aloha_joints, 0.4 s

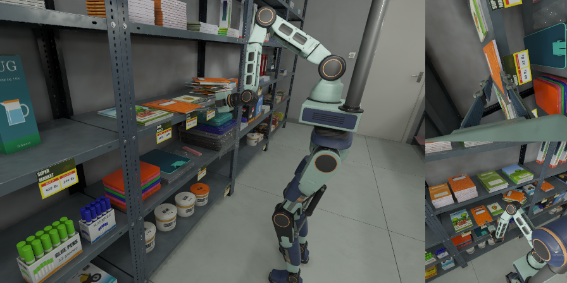R joints -7 56 26 127 26 -83 71, 593 185 977, 96 1 -28, -28 0 -96, 24. Torso joints 429. Base. Camera -38 1193 1263, 44 -82 -38, -87 -49 5
[-0.126, 0.972, 0.448, 2.219, 0.453, -1.440, 1.236, 0.17, 0.429, 0.000, 0.000, 0.000]

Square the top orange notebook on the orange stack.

[-0.108, 0.980, 0.431, 2.110, 0.429, -1.334, 1.201, 0.17, 0.429, 0.000, 0.000, 0.000]
